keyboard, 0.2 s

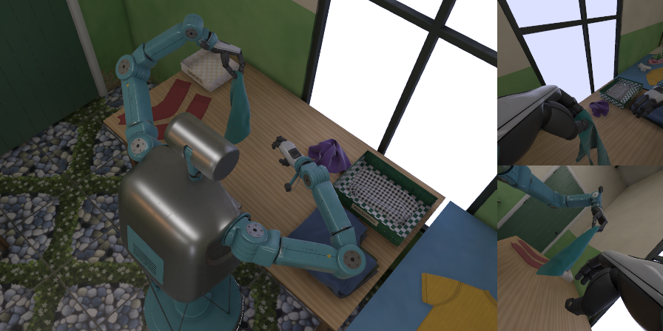R 145 1285 962, -27 82 51, -38 -57 72, 40, tips 15 20 124, 21 74 126, 4 75 125. L -14 1096 1162, 23 87 -44, -89 0 -46, 0, tips 16 -44 122, 22 -57 125, 4 -54 124. Base. Camera 1538, 2 82 58, 100 -3 0

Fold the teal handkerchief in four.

-
